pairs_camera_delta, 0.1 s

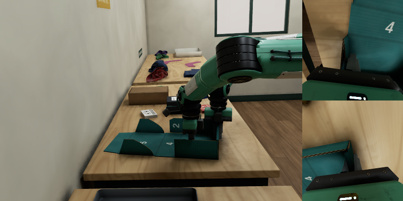R 285 150 1279, 5 97 26, 97 1 -24, 9. L 155 178 1141, 6 96 27, 24 -28 93, 0. Base. Camera 1316, -5 -96 -26

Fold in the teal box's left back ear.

R: position x=+0 y=+9 z=+5 rotation rx=+0.1 ry=+0.6 rz=+0.0 grip=-9 | L: position x=+15 y=+3 z=+4 rotation rx=+5.0 ry=+0.0 rz=-1.1 grip=+4 | base forward=+0 left=+0 turn_left=+0.0
